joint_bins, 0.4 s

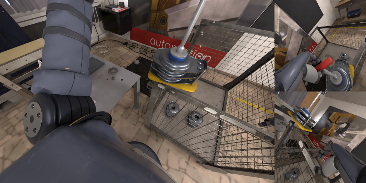R joints -2 56 19 126 91 -59 -22, 460 -272 1004, 33 33 -88, 62 63 47, 30, tips 15 24 125, 24 69 125, 6 69 125, -10 40 66, -21 39 60. L joints 127 33 -74 84 99 -97 33, 506 122 1324, -1 0 -100, -92 40 1, 9, tips 17 -39 122, 22 -64 125, 4 -61 125, -10 -43 56, -22 -42 51. Torso joints 655. Base. Head 38 54. Camera 112 47 1357, 46 36 -81, 62 -79 0

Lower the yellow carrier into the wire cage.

129 128 127 128 127 128 129 80 128 128 128 128 128 128 128 128 128 128 128 128 128 128 128 128 129 128 129 128 128 128 0 128 128 128 128 128 128 128 128 128 128 128 128 128 128 128 128 128 128 128 128 128
